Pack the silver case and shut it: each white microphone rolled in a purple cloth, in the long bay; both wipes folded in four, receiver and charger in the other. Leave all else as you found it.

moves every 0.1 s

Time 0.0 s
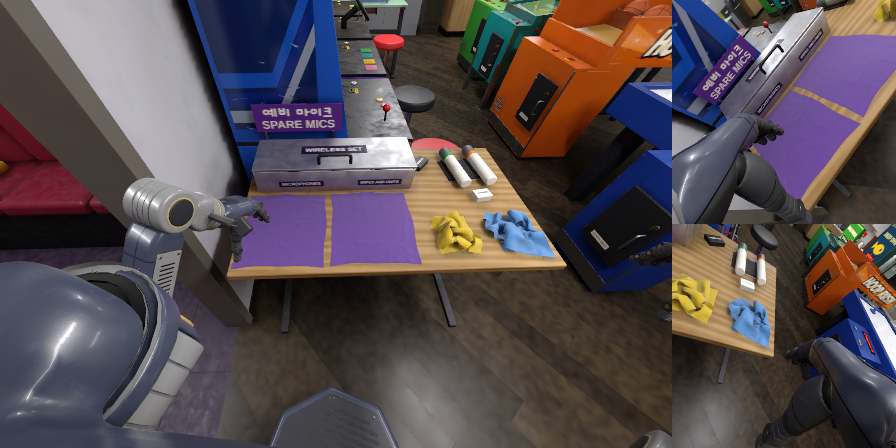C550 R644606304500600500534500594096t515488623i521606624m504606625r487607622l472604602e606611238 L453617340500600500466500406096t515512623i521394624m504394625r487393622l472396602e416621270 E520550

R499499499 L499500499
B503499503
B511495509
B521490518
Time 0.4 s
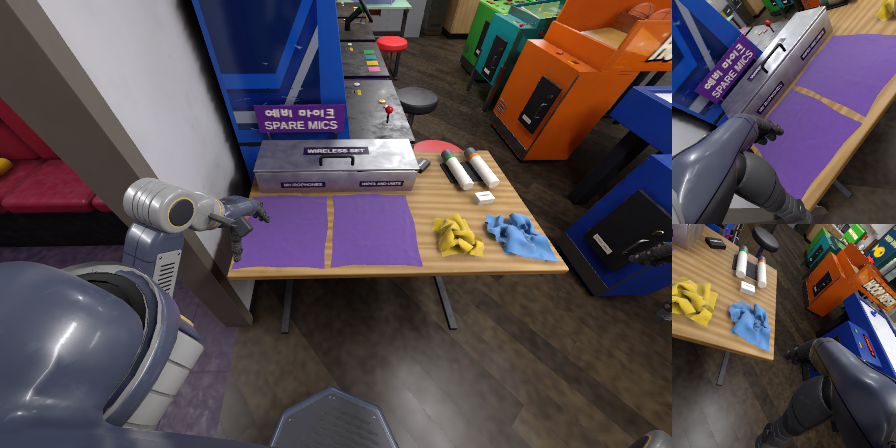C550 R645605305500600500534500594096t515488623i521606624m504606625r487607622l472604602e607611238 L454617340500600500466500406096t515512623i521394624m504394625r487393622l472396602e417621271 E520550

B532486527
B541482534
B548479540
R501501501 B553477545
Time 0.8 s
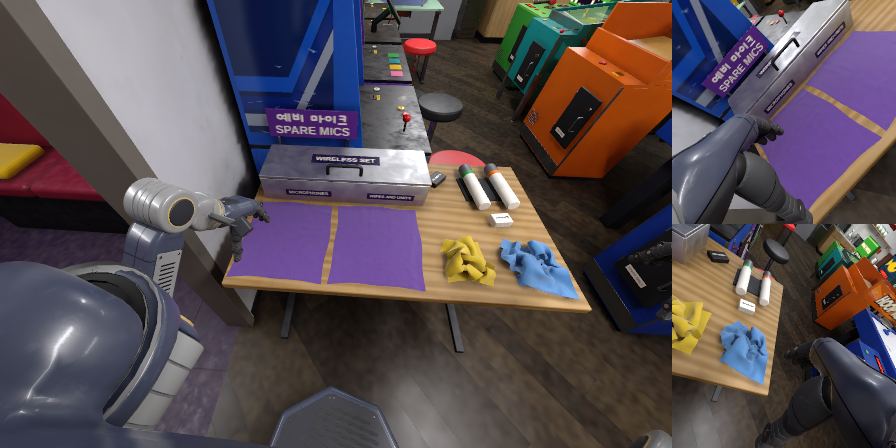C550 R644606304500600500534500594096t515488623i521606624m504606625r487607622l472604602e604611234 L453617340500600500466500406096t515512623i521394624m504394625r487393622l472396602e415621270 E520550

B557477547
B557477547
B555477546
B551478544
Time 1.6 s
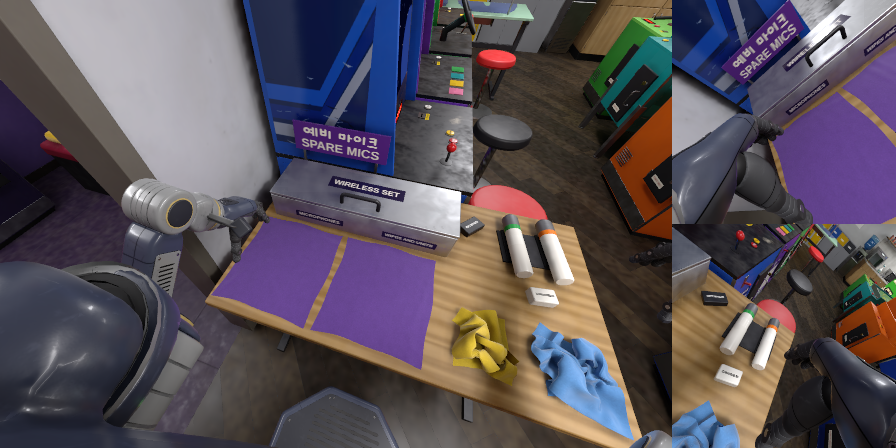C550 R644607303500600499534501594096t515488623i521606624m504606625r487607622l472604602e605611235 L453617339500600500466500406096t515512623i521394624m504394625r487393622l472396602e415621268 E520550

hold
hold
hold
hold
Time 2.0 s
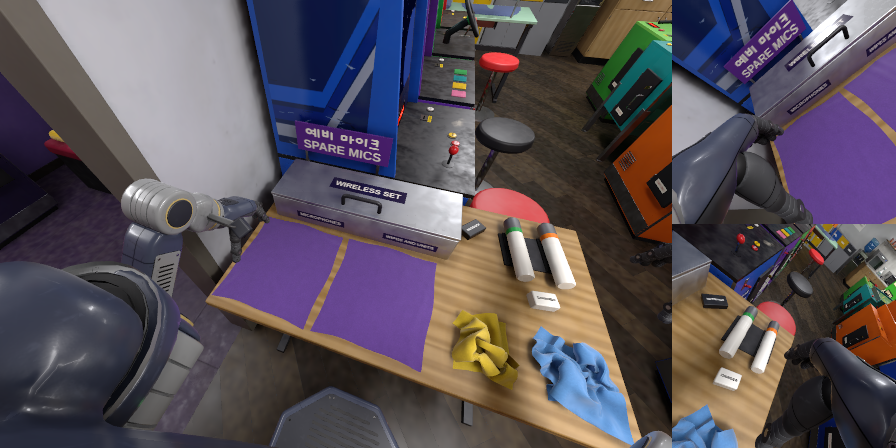C550 R644606304500600500534500594096t515488623i521606624m504606625r487607622l472604602e607611238 L453616339500600500466500406096t515512623i521394624m504394625r487393622l472396602e417622271 E520550

hold
hold
hold
hold
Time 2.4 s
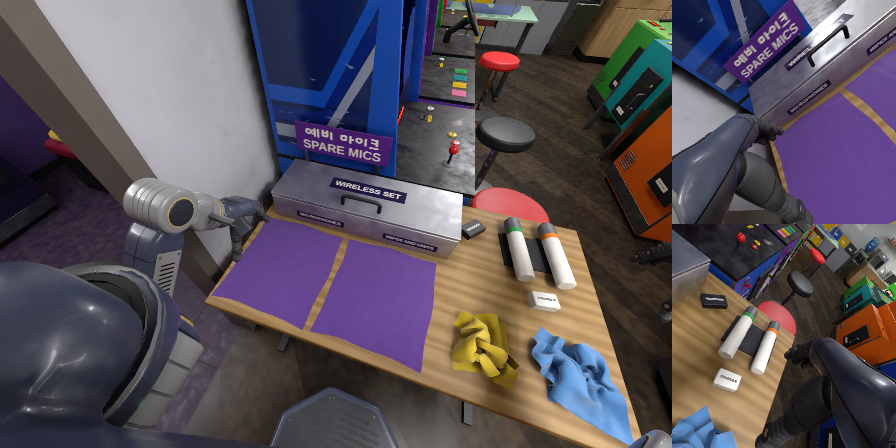C550 R644606304500600500534500594096t515488623i521606624m504606625r487607622l472604602e606611238 L453617339500600500466500406096t515512623i521394624m504394625r487393622l472396602e416621270 E520550

L499499498
hold
E499500
E484501
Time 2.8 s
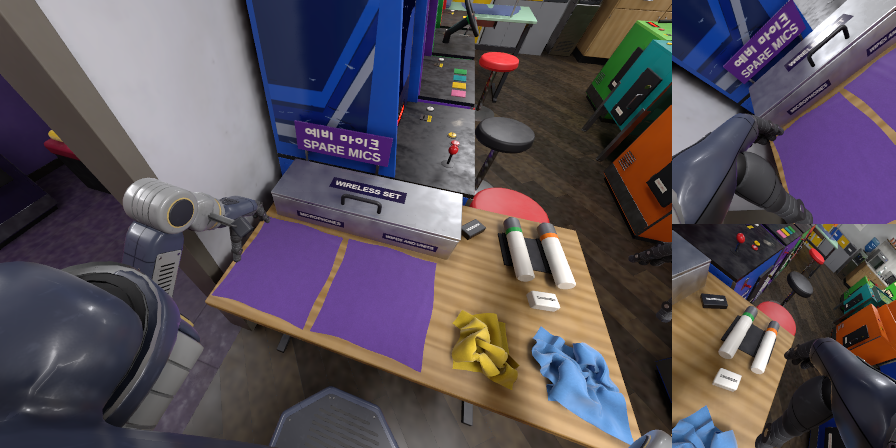C550 R644606304500600500534500594096t515488623i521606624m504606625r487607622l472604602e606611238 L453617340500600500466500406096t515512623i521394624m504394625r487393622l472396602e416621270 E520550

E458504
E433506
E425506
E441505
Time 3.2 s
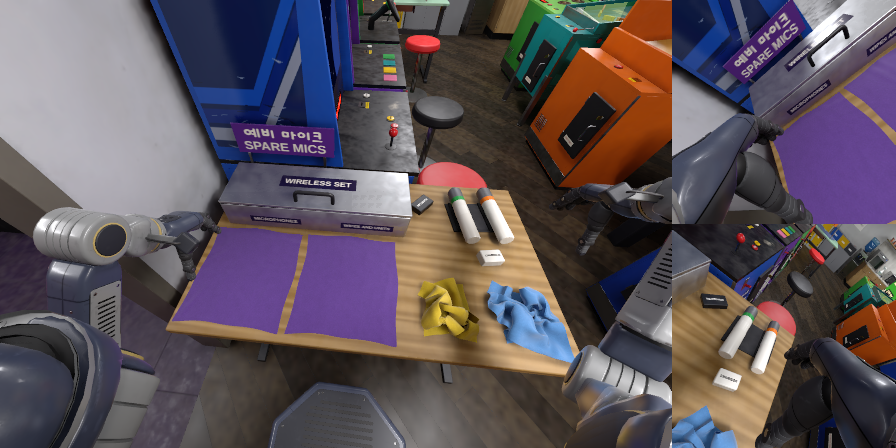C551 R620606339500600500508500600096t515488623i521606624m504606625r487607622l472604602e601611266 L427616323500600500492500400096t515512623i521394624m504394625r487393622l472396602e409621247 E505552

hold
hold
hold
hold
hold
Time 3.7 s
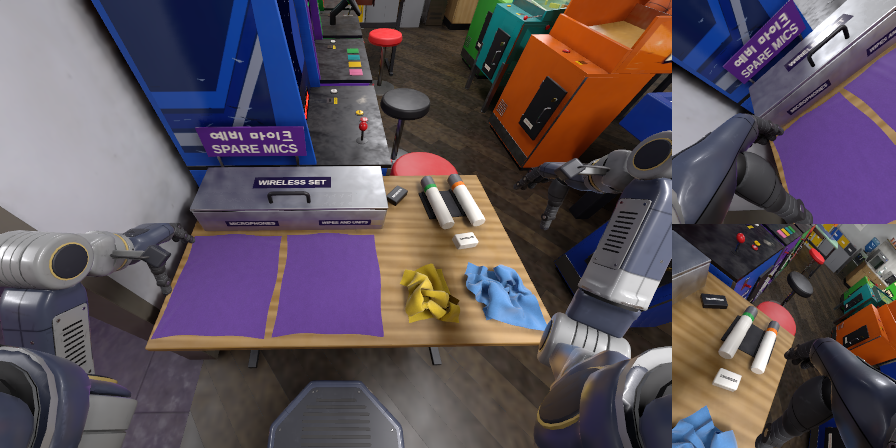C552 R611606349500600500500500600096t515488623i521606624m504606625r487607622l472604602e598611274 L420616317500600500500500400096t515512623i521394624m504394625r487393622l472396602e408621240 E500552

hold
L501499500t500499500i500501500m500501500r500501500
L507497504501500500500t500491501i500509501m500509500r500509500l500507504
L514495510503500500500t500488501i500513501m500512500r500512500l500509505
L523492518505500500500t500485501i500514501m500512500r500512500l501509504
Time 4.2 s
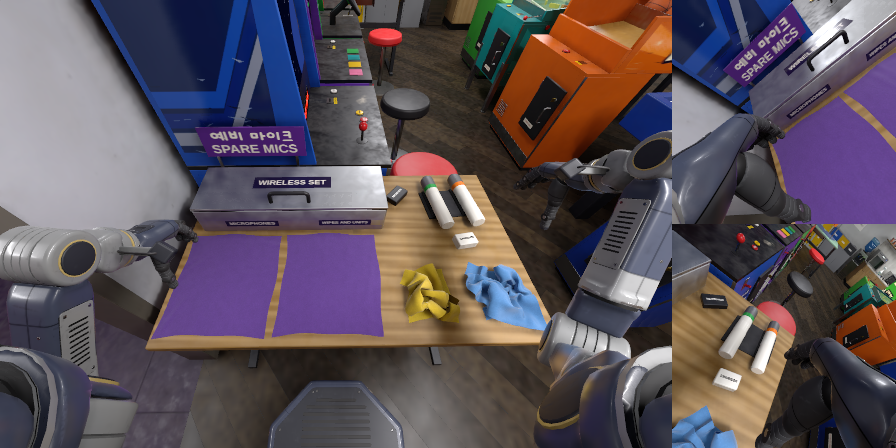C552 R611606349500600500500500600096t515488623i521606624m504606625r487607622l472604602e598611274 L423615320500600502500502400086t515504624i521403625m504402625r488401622l472401605e408620242 E500552

L529491523506500500500t500487500i500512500m500512500r500512500l501510504
L532492525506500500500t500488500i500511500m500512500r500512500l500508502
L532494526507500500500t500487500i500511500m500512500r500512500l500513502
L530496527507500500500t500489500i500511500m500512500r500512500l500513500
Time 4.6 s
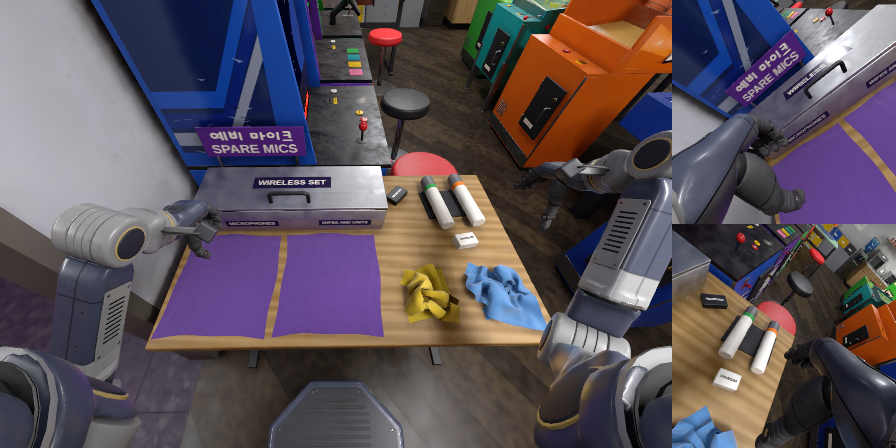C552 R611606349500600500500500600096t515488623i521606624m504606625r487607622l472604602e598611274 L436612331500599510500510401056t515488624i521418626m504417625r488417622l472414609e406619254 E500552

L529496527507499500500t500496500i500502500m500501500r500506500l500506500e500495526
L528497527507499500500t501486498i500507499m500503499r500505500l500504500e501494525
L527499528507500500500t500501500i500502500m500501500l500501500e505496524
L526499528507500499500t500490498i500509499m500506499e507497523
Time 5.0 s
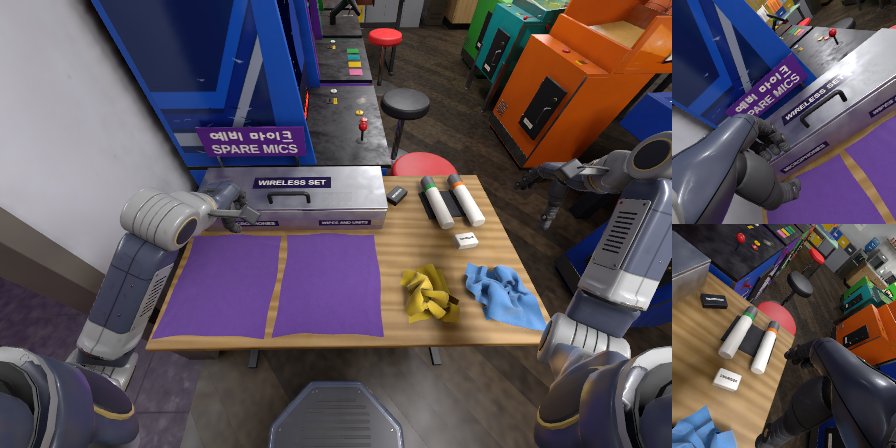C552 R611606349500600500500500600096t515488623i521606624m504606625r487607622l472604602e598611274 L449611344499598520501520402037t516477624i521426625m504422625r488424622l472423609e407616265 E500552

L526500528507500499500t499504500i500499500m500502500e508497522
L525502529507500500500m500502500e509498520
L524505529508500500500t500505501e510499517
L523509530508500500500
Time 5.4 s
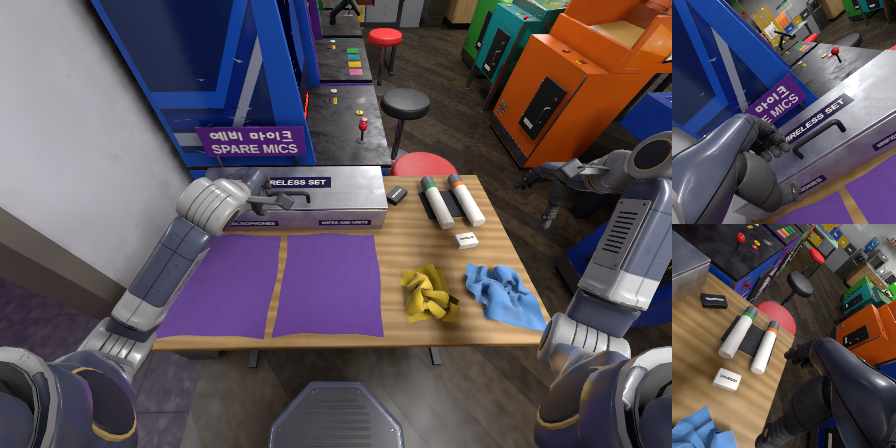C552 R611606349500600500500500600096t515488623i521606624m504606625r487607622l472604602e598611273 L460612358500595530501530405039t515480624i521426625m504425625r488425622l472423609e410615275 E500552

L521512530508500500500
L518514527507500500500
L515513523506500500500
L511510518505500500500
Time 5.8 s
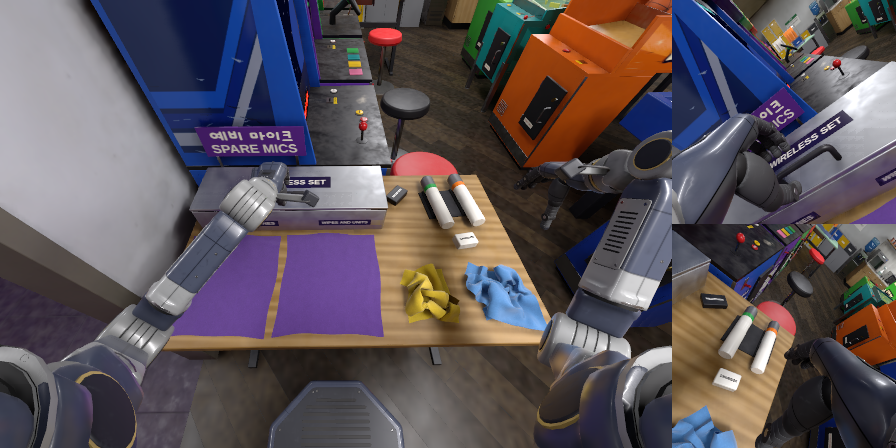C552 R611606348500600500500500600096t515488623i521606624m504606625r487607622l472604602e598611273 L469617371499592539500539408040t515481624i521426625m504426625r488425622l472423609e416615279 E500552

L507507512504500499500
L503504506
hold
hold
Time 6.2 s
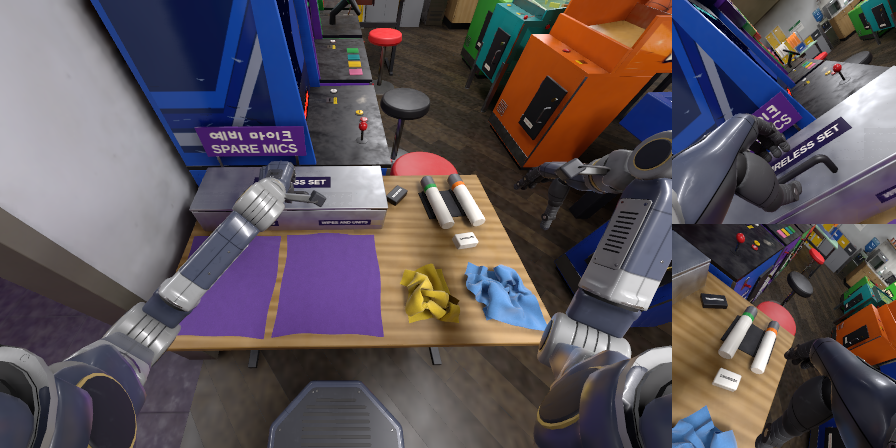C552 R611606348500600500500500600096t515488623i521606624m504606625r487607622l472604602e598611273 L471619374500591542501542409040t515481624i521426625m504426625r488425622l472423609e417616280 E500552

hold
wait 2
L498499498
hold
hold
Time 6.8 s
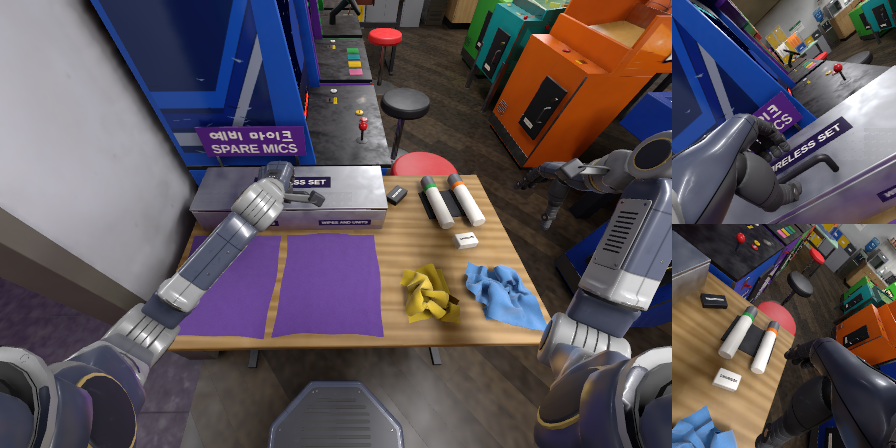C552 R611606348500600500500500600096t515488623i521606624m504606625r487607622l472604602e598611273 L470619374500591542501542409040t515481624i521426625m504426625r488425622l472423609e417616279 E500552

hold
L499502500
L499506502
L499511505e499499500
L500513506
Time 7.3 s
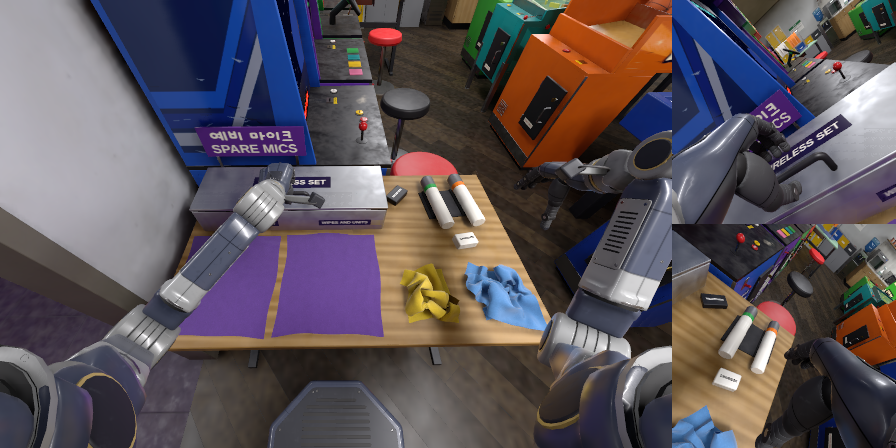C552 R611606349500600500500500600096t515488623i521606624m504606625r487607622l472604602e598611274 L470622376500591542501542409040t515481624i521426625m504426625r488425622l472423609e417616279 E500552

L499512506
L500511505
L499509504
L499505502
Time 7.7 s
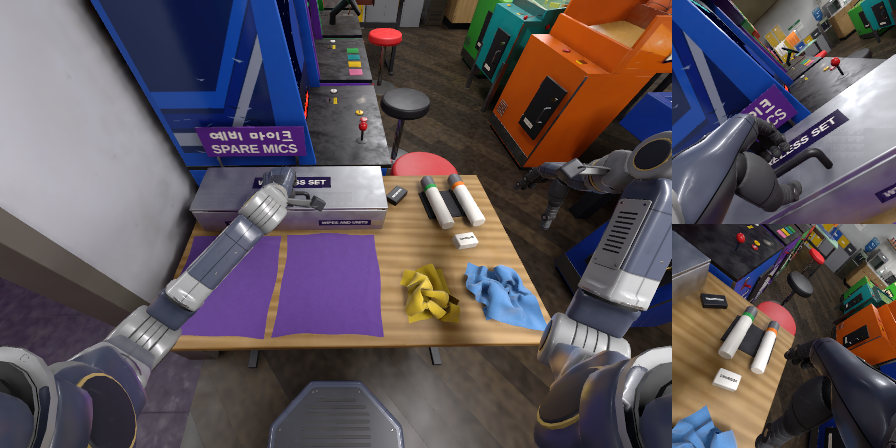C552 R611606348500600500500500600096t515488623i521606624m504606625r487607622l472604602e598611273 L471627378500591542501542409040t515481624i521426625m504426625r488425622l472423609e418617279 E500552

L499502500
hold
hold
Lt500496500i500504500m500504500r500504500l500504500
Lt500495500r500505500l500505500
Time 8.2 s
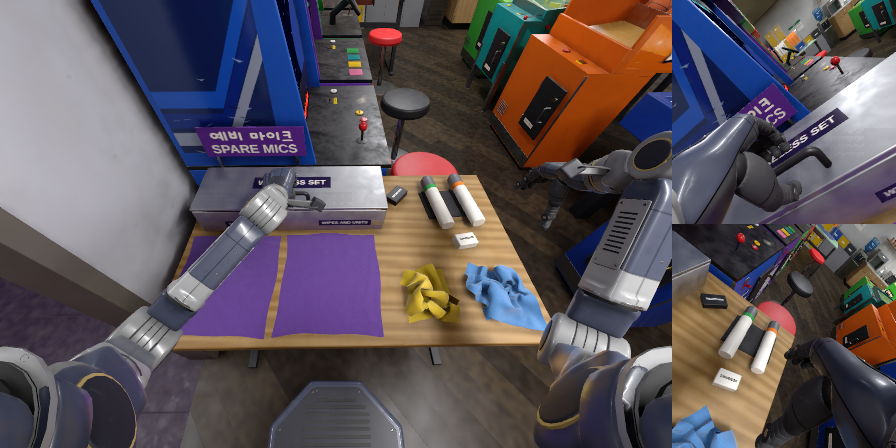C552 R611606348500600500500500600096t515488623i521606624m504606625r487607622l472604602e598611273 L470628379500591542501542409038t515480624i521426625m504426625r488426622l472424609e418617279 E500552

Li500504500m500504500r500505500l500505500
Lt500496500i500504500m500504500r500505500l500505500
Lt500497500i500504500m500504500r500505500l500505500
Lt500497500i500504500m500504500r500505500l500505500
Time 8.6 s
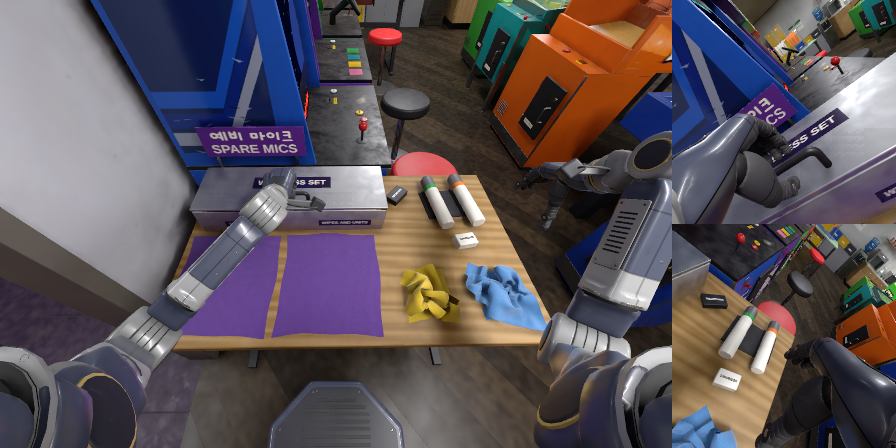C552 R611606348500600500500500600096t515488623i521606624m504606625r487607622l472604602e598611273 L470628379500591542501542409027t515474624i521432625m504432625r488433622l472431609e418617278 E500552

Lt500496500i500504500m500504500r500505500l500505500
Lt500496500i500504500m500504500r500505500l500505500
Lt500496500i500504500m500504500r500505500l500505500
Lt500496500i500504500m500504500r500505500l500505500
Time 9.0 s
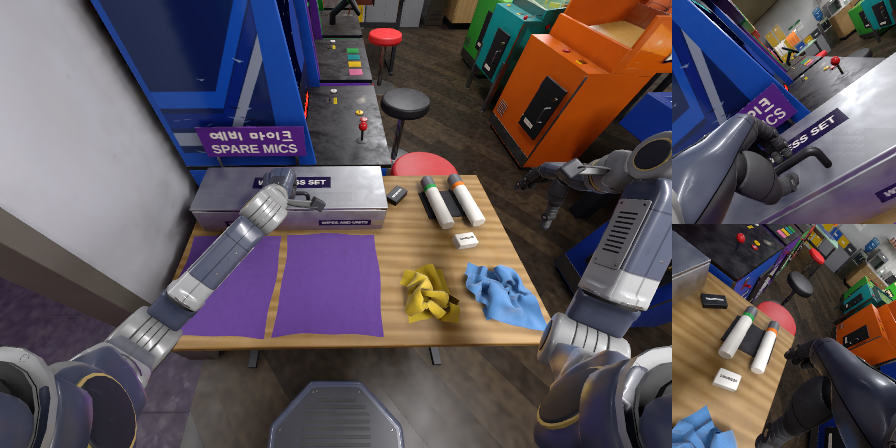C552 R611606348500600500500500600096t515488623i521606624m504606625r487607622l472604602e598611273 L470628379500591542501542409019t515471624i521436625m504436625r488438622l472436609e418617278 E500552

Lt500496500i500504500m500504500r500505500l500505500
Lt499496500i500505500m500504500r500506500l500506500
Lt499496500i500505500m500504500r500500499l500506500
Lt500496500i500505500m500504500l501505500
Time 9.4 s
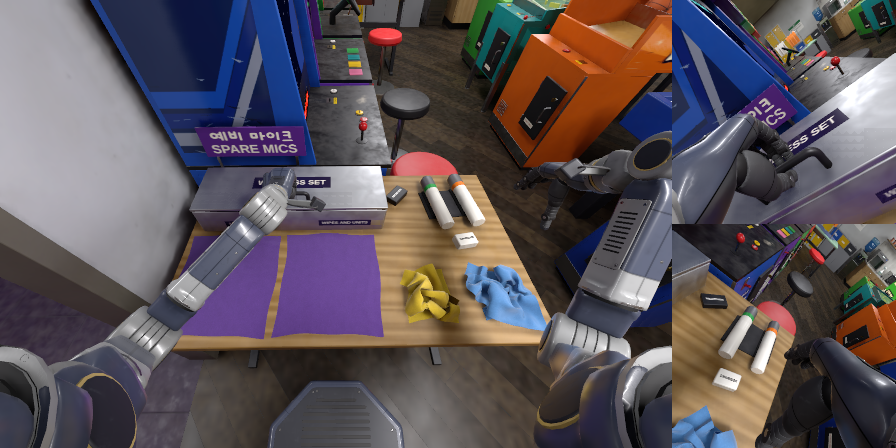C552 R611606348500600500500500600096t515488623i521606624m504606625r487607622l472604602e598611273 L470628379500591542501542409009t515466625i521442626m504442625r487442623l472444609e418617279 E500552

L499500499t500501500i500501500m500502500
Lt501492497i500504498m500501499r500502500l501500500
Lt502484495i499508497m500503498r500501500l500499500
Lt502478491i499511495m500505497r500502499
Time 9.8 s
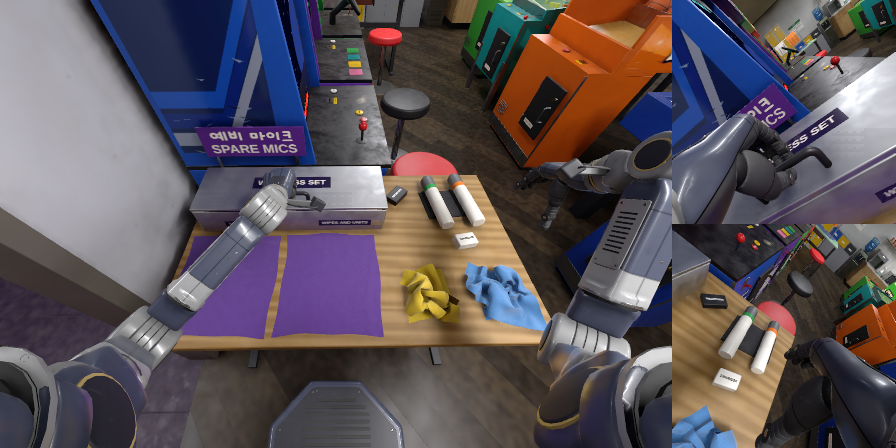C552 R611606348500600500500500600096t515488623i521606624m504606625r487607622l472604602e598611273 L470628379500591542501542409005t515463624i521443625m504443625r487441622l473446609e418617278 E500552

Lt502480493r501504499
Li500511496m500506498
Lt502481493r501503499l500501500
Lr500504499
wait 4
L500497498
hold
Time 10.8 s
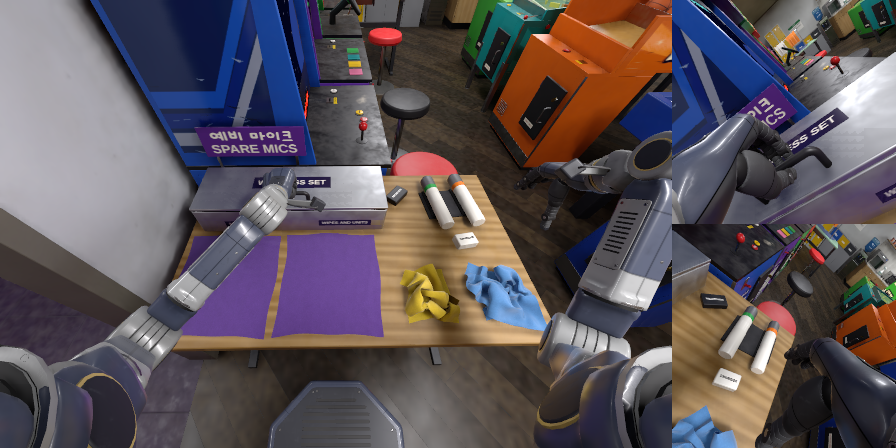C552 R611606348500600500500500600096t515488623i521606624m504606625r487607622l472604602e598611273 L470628379500591542501542409005t515463624i522444625m504443625r487442622l472446609e418617278 E500552

hold
hold
R492498498502500500500t500508501i500492501m500492500r500492500l500494503 L500496499499500500500
R484497498504500500500t500512501i500488501m500488500r500488500l500491505 L500494500498500500500r501505498
R475495498506500500500t500512501i500487501m500488500r500488500 L499492500497500500500
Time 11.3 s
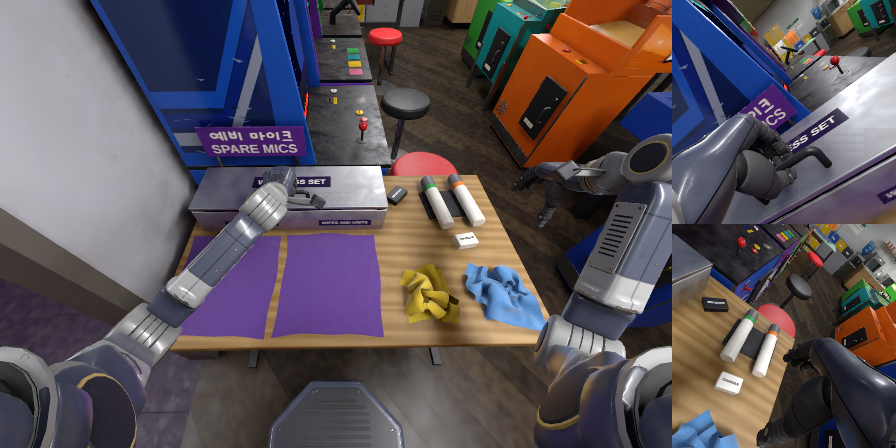C552 R609606348500600502500498600093t515493624i521600625m504602625r488602622l472601604e596612273 L470627379500591541500541409005t515463624i522444625m504443625r487442622l472446609e418616280 E500552

R469494497508500500500t500512500i500489500m500488500r500488500l501494503 L499491501495500500500
R467494497509500500500t500512500i500489500m500488500r500488500l501491503 L499489502494500500500
R467495498509499500500t500503500i500499500m500499500r500494500l501493502 L500488502495499500500
R467496498509499500500t501514500i500494500m500496500r500495500l500492501 L500489502495499500500
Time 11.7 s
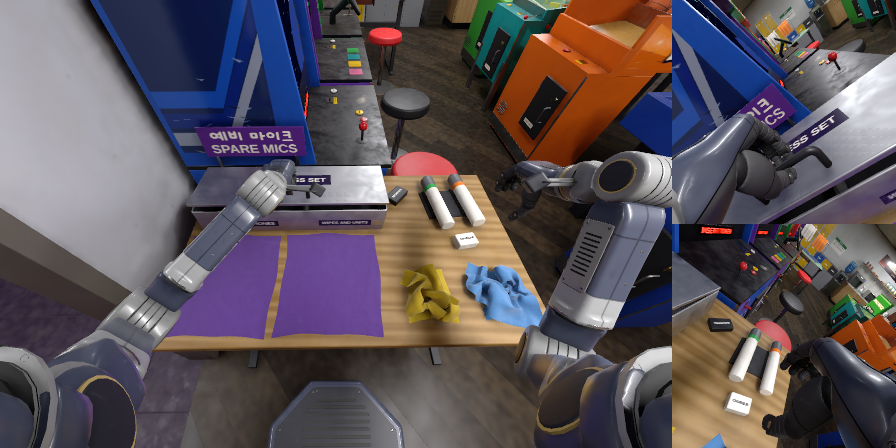C552 R594603348500599515500485599063t515508624i521585626m504586625r488585622l473587610e589618270 L471623380499594533500533406005t515463624i522444625m504443625r488442622l473447609e418612286 E500552

R467495498509500500500t500502500i500499500m500499500r500497500l499498499 L500489502495500499500
R467495498509500501500t500514499i500492500m500494500 L500489502495500500500
R468496498509500501500t499498500i500499500m500497500l499504498 L500489502495500500500
R469497499509500500500t500507499i500495499l500501499 L500489503494500500500
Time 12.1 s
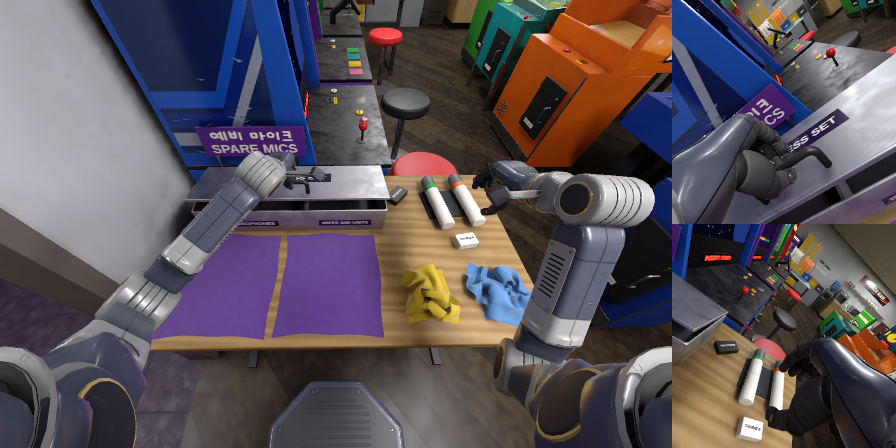C552 R580601349500596529500471596049t515518624i521580626m504583625r488583622l472585609e581624266 L471620382500597525500525403005t515463624i522444625m504443625r488442622l473447609e418607291 E500552

R469498499509499500500t500494500i500501500m500499500 L500489503494500500500
R469499499508499500500 L500489503495499500500
R469499499508500500500 L500489503495499500500
R469499500509500500500 L500489503495500500500e501484513
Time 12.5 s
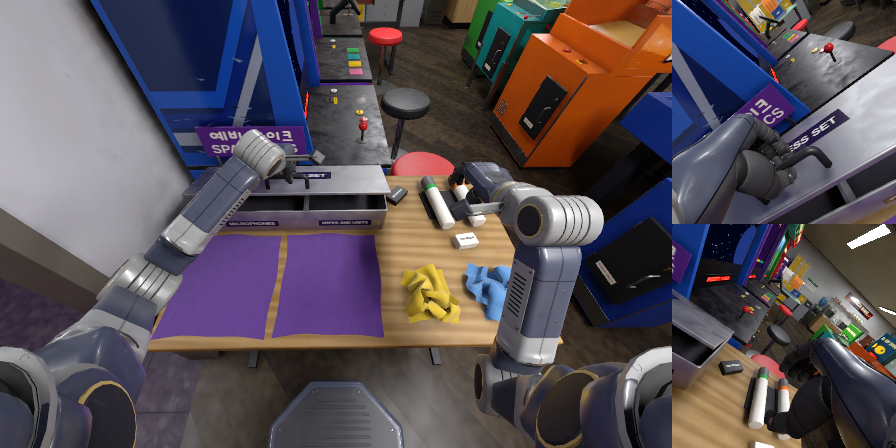C552 R567601349500591540499460591054t515513624i521581626m504582625r488582622l473584609e573628261 L471617383500599517500517401005t515463624i522444625m504443625r488442622l473447609e419601297 E500552

R469499501509500500500 L500488503495500500500
R470499503508500500500 L500489503495499500500
R470500505508500500500 L500489504495499500500
R471500507508500501500 L500489505495500500500
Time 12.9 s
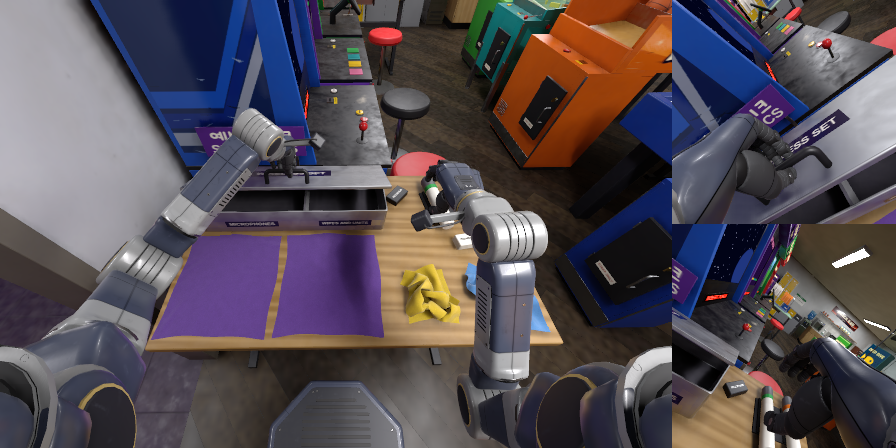C552 R553601352500586552500448586055t515512624i521581626m504582625r488582622l473584609e566631256 L471613386500600508501508400005t515463624i522443625m504443625r488442622l473447609e420595302 E500552

R471500509509500501500 L500489505495500500500t501482493m501506496r500506497
R471500511509499500500 L500490504495500500500
R471500512508499500500 L500490505495499500500
R472500513508500500500e501500506 L500489505495499500500
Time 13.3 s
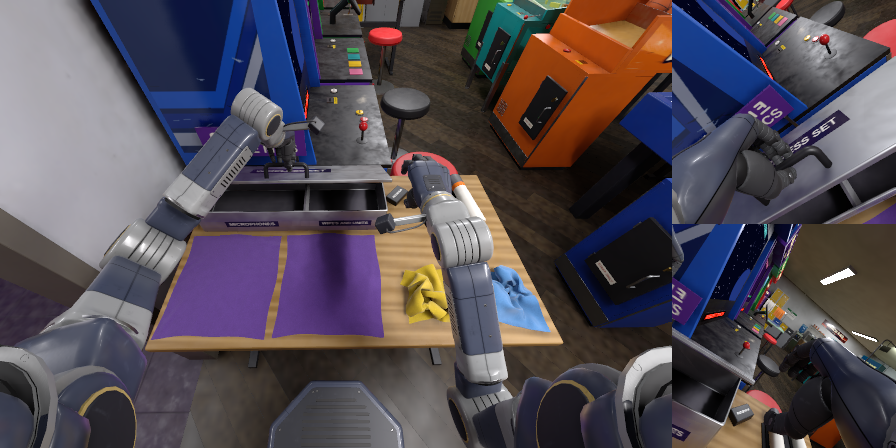C552 R540601358499579562499438579055t515512624i521581626m504582625r488582622l473584609e562632254 L471610388500600500500500400005t515463624i522443625m504443625r487442622l472446609e423590307 E500552

R471500515509500500500e502499508 L500489505495499500500
R472500516509500500500 L500490505496500500500
R473500516508500500500 L500490505496500500500
R475500515507500501500 L500490505496499500500
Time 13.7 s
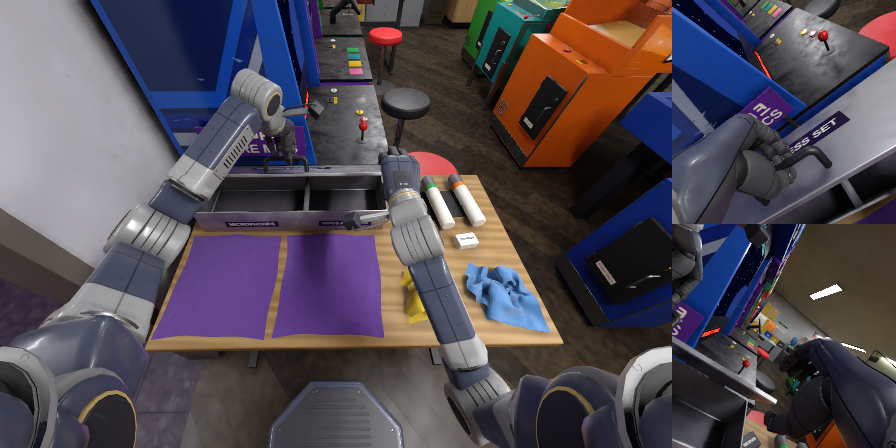C552 R529601365500571570499430571055t515512624i521581626m504582625r488582622l473584609e563631258 L471608391500600493500493400005t515463624i522443625m504443625r487442622l472446610e426584310 E500552

R479499513507500501500 L500491504496499500500
R485499509506500500500 L500492502497500500500
R490499505504500500500 L500493501
R495499502
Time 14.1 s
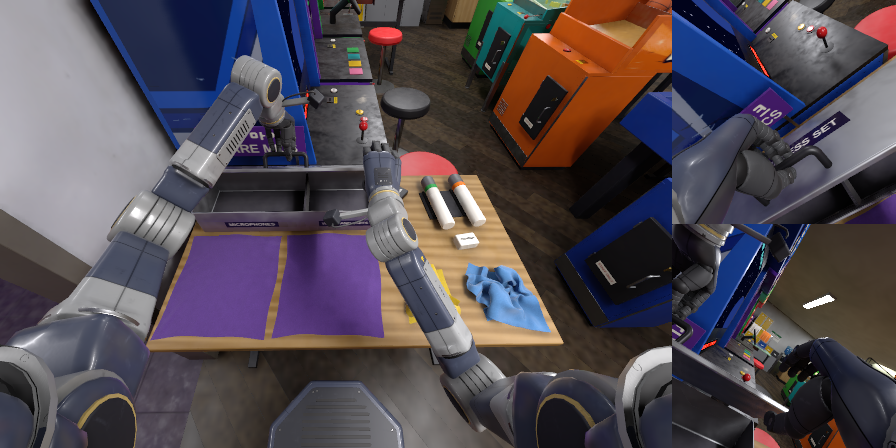C552 R520601371500565576500424565055t515512624i521581626m504582625r488582622l473584609e562630262 L471606393500599487500487401005t515463624i522443626m504443625r487442622l472446610e429580312 E500552

R499499499
Li498512495m500507497l501501499
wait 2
R500499498
R500501500t500509500i500492500m500491500r500492500l500490500
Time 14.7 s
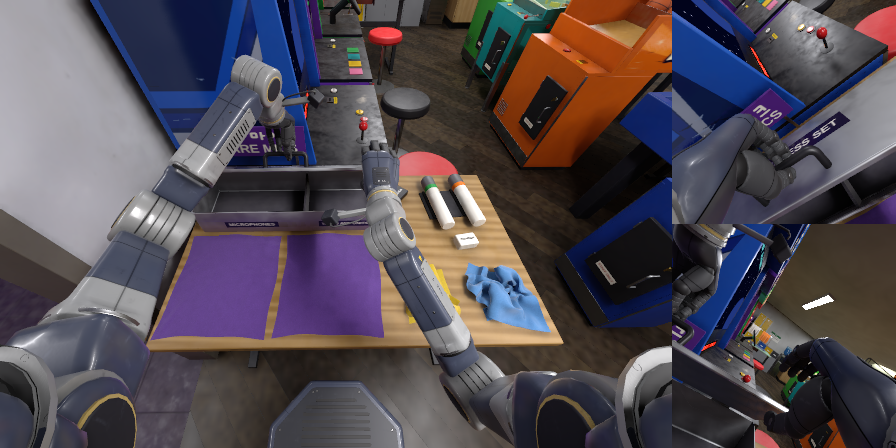C552 R520601371499564576500424564055t515512624i521581626m504582625r488582622l473584609e562630262 L471606393501599487500487401005t515463624i520443625m504443625r487442622l473447609e429580312 E500552

R500504503t500512500i500488500m500488500r500488500l500488500
R501507507t500502500i500499500m500499500r500494500l500495500 Lt501483494l499500500
R501510510t501510499i500495499m500498499r500494500l500496500
R501511513t500501500m500496500 L500496498500499501500
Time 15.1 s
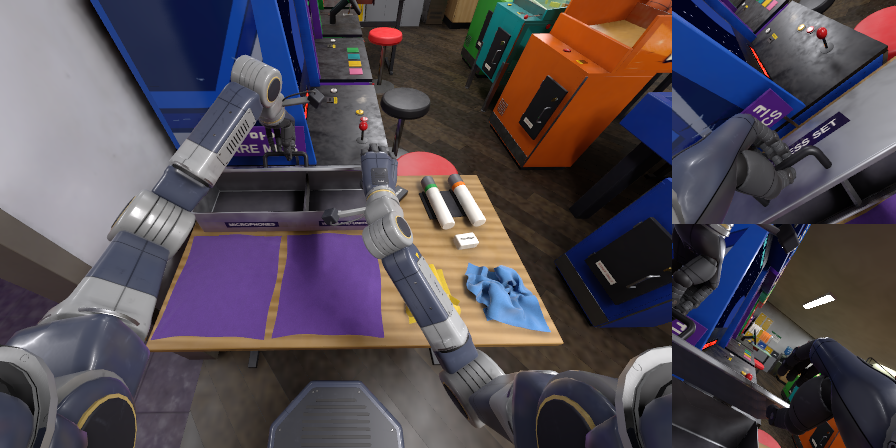C552 R520603374499565576500424565040t515519624i521575626m504575626r488573622l473575609e562630263 L471606393501599487500487401005t515463624i520443625m504443625r487442622l473446609e429580312 E500552

R500511514t500503500i500495500m500495500
R500511514t499500500i500499500m500501500
R500511513t501514497i500493499m500498499
R501511514t500501500i500499500m500498500
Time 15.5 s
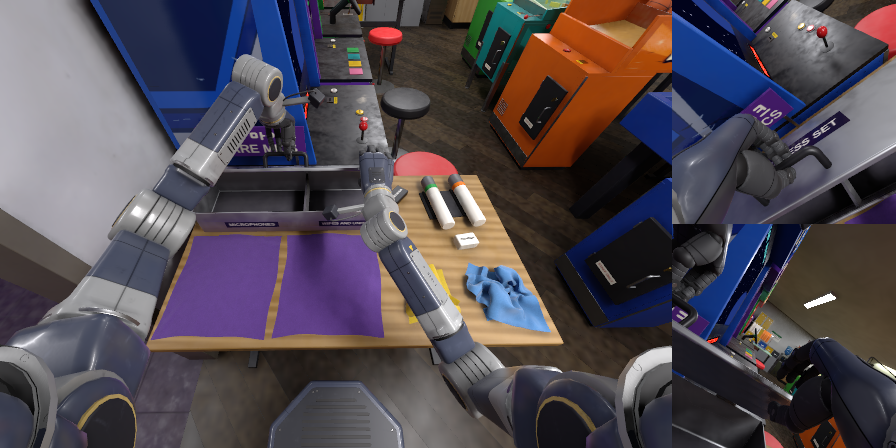C552 R520610382499565576500424565029t515526624i521568625m504572625r488570622l473572609e562629266 L471606393500599487500487401005t515463624i520443625m504443625r487442622l472446609e429580312 E500552

R501511514t500506499i500496499m500496499
R500508514t499494502i500503501m500499501
R500503513t500496501
R501499511
